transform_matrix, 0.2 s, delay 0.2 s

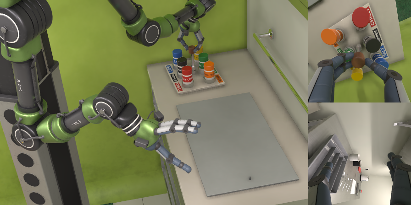R 532 -257 405, 98 -6 -20, 20 -2 98, 126, tips 0 -75 146, 12 74 147, -12 74 147. L 271 703 146, 0 0 -100, -100 4 0, 23, tips 0 19 143, 12 -21 146, -12 -21 145. Base. Camera 836 -1209 1246, -31 76 -57, 95 31 -10
right matrix: 0.066 0.203 0.977 0.532 0.998 -0.016 -0.064 -0.257 0.003 0.979 -0.204 0.405; gripper: 0.126; thumb: 0.000 -0.075 0.146; index: 0.012 0.074 0.147; middle: -0.012 0.074 0.147
left matrix: -0.045 -0.999 -0.001 0.271 -0.999 0.045 0.003 0.703 -0.003 0.001 -1.000 0.146; gripper: 0.023; thumb: 0.000 0.019 0.143; index: 0.012 -0.021 0.146; middle: -0.012 -0.021 0.145
base: 0.000 0.000 0.000

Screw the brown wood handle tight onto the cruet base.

right matrix: 0.066 0.202 0.977 0.531 0.998 -0.017 -0.064 -0.257 0.003 0.979 -0.202 0.405
left matrix: -0.743 -0.669 0.000 0.272 -0.669 0.743 -0.003 0.704 0.002 -0.002 -1.000 0.147; gripper: 0.005; thumb: 0.000 -0.019 0.118; index: 0.012 0.015 0.128; middle: -0.012 0.013 0.129
